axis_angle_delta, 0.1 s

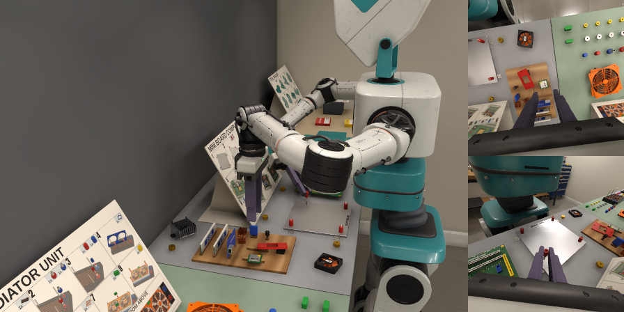R 298 -83 56, -58 58 -58, 71 71 0, 12. L 371 309 168, 0 0 -100, 0 100 0, 40. Base. Camera 82 1303 722, 30 -88 -36, -95 -31 -3

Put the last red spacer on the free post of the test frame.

right position: 0.0 0.0 -0.5; rotation: -0.39 -0.86 0.33 0.1; gripper: 0.0
left position: 0.0 0.0 0.0
